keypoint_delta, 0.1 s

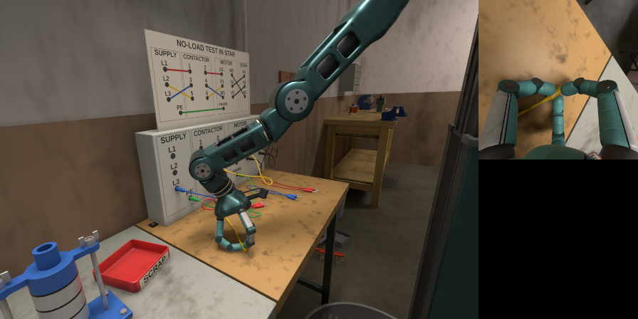R 2 376 488, 28 85 -45, -51 -27 -82, 11, tips 0 -14 136, 12 7 135, -13 7 136. Base. Camera 381, -1 27 96, 100 4 0

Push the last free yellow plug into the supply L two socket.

R502503500497496490508503509t500502499i498498499m504498498 B500500500
